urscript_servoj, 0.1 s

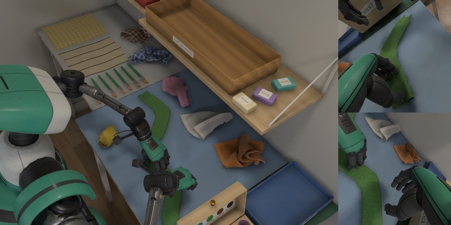R joints 70 96 -57 141 69 -57 39, 423 -257 109, 0 -1 -100, 97 25 0, 40, tips 15 19 124, 21 74 125, 4 75 125, -13 75 122, -27 77 109. L joints 78 27 -79 106 71 -59 -4, 435 -87 16, 0 1 -100, -19 98 1, 39, tips 15 -20 124, 21 -74 125, 4 -74 125, -13 -75 122, -28 -77 110. Torso joints 171. Base. Camera 88 -674 1092, 39 54 -75, 82 -57 1
servoj([1.2146, 1.6671, -0.9944, 2.4635, 1.2123, -1.0020, 0.6816]) # right
rq_move(149) # right
set_thumb([0.015, 0.019, 0.124]) # right
set_index([0.021, 0.074, 0.125]) # right
set_middle([0.004, 0.075, 0.125]) # right
set_ring([-0.013, 0.075, 0.122]) # right
set_little([-0.027, 0.077, 0.109]) # right
servoj([1.3581, 0.4667, -1.3708, 1.8489, 1.2352, -1.0372, -0.0640]) # left
rq_move(151) # left
set_thumb([0.015, -0.020, 0.124]) # left
set_index([0.021, -0.074, 0.125]) # left
set_middle([0.004, -0.074, 0.125]) # left
set_ring([-0.013, -0.075, 0.122]) # left
set_little([-0.028, -0.077, 0.110]) # left
set_torso([0.171])
set_base([0.000, 0.000, 0.0000])

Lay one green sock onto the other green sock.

servoj([1.2148, 1.6669, -0.9941, 2.4627, 1.2130, -1.0021, 0.6809]) # right
set_thumb([0.015, 0.020, 0.124]) # right
set_ring([-0.013, 0.076, 0.122]) # right
set_little([-0.028, 0.078, 0.109]) # right
servoj([1.3573, 0.4642, -1.3734, 1.8444, 1.2353, -1.0391, -0.0642]) # left
rq_move(156) # left
set_thumb([0.015, -0.023, 0.124]) # left
set_index([0.021, -0.073, 0.125]) # left
set_middle([0.004, -0.073, 0.125]) # left
set_ring([-0.013, -0.070, 0.122]) # left
set_little([-0.028, -0.072, 0.110]) # left
set_base([0.000, 0.000, -0.0001])
